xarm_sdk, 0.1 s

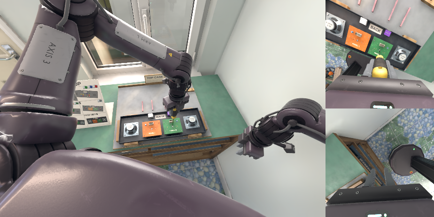R 403 -231 177, 0 1 -100, -100 0 0, 25. L 463 100 206, 0 0 -100, 75 -66 0, 31. Base. Head 22 55. Camera 123 25 732, 53 21 -82, 37 -93 0
right.set_servo_cartesian([403.1, -230.7, 176.7, -179.8, 0.4, -90.0])
right.set_gripper_position(193)
left.set_servo_cartesian([462.9, 99.8, 206.3, -180.0, -0.2, 48.8])
left.set_gripper_position(243)
base.move(0.0, 0.0, 0.0)
head.move(21.9, 55.0)

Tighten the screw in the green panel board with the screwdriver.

right.set_servo_cartesian([403.2, -230.7, 176.5, -179.8, 0.4, -90.0])
left.set_servo_cartesian([462.4, 100.6, 206.6, -180.3, 0.0, 75.8])
left.set_gripper_position(4)
base.move(0.1, 0.0, 0.0)
